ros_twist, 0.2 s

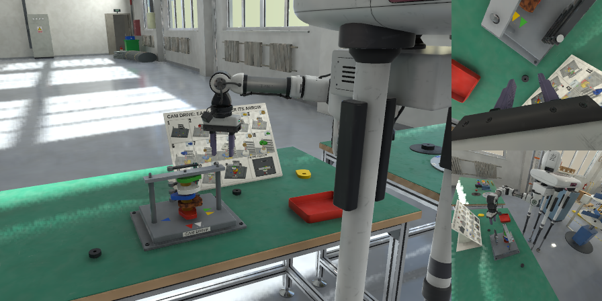R 748 18 998, 0 0 -100, 77 64 0, 46. Base. Camera -263 643 1383, 81 -51 -30, -54 -84 -2

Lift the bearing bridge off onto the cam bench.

twist: {linear: {x: -0.096, y: 0.243, z: 0.129}, angular: {x: 0.03, y: 0.00, z: -1.28}}
gripper: {position: 0.046}
cmd_vel: {linear: {x: 0.000, y: 0.000}, angular: {z: 0.00}}
